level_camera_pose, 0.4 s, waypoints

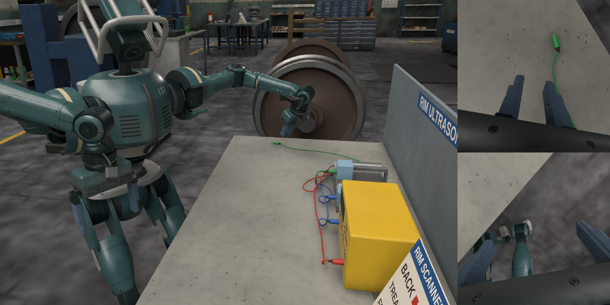R -266 431 702, 0 100 0, -71 0 -71, 110. L 236 539 1533, -28 88 39, 82 1 57, 27. Base. Camera 633, -1 38 93, 100 2 0
R433608426500600500429500429110 L559635633472588539582501557027 B500500500

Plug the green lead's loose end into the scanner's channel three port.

R434608426 L554645658458588522546501589027
